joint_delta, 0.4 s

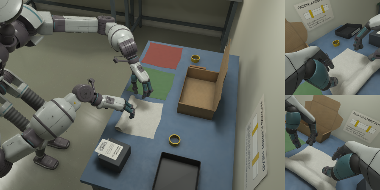R joints 99 49 -68 117 43 -68 64, 765 -93 953, 16 19 -97, 97 12 18, 38, tips 45 53 152, 31 116 154, 6 108 156. L joints 99 42 -63 102 64 -68 39, 803 74 954, -7 -20 -98, -94 34 0, 33, tips 24 -46 153, 30 -99 155, 6 -99 155. Torso joints 384. Base. Camera 1096 -807 1939, -20 65 -74, 96 29 0

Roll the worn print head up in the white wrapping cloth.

R500500500500500500500494t529575439i507560468m501575477 L500500500500500500500499t500500500i500500500m500500500 B500500500
